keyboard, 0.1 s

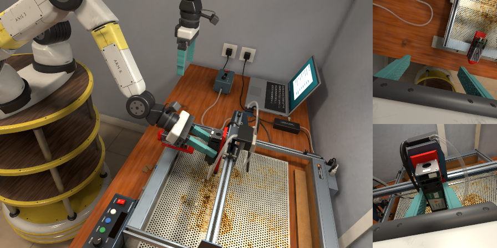R 137 547 534, 89 37 -27, -29 1 -96, 37. L 36 424 834, 0 100 0, -29 0 -96, 110. Camera 1500, 6 65 76, 100 -9 0

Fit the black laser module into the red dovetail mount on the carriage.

R> a1 f9 x37
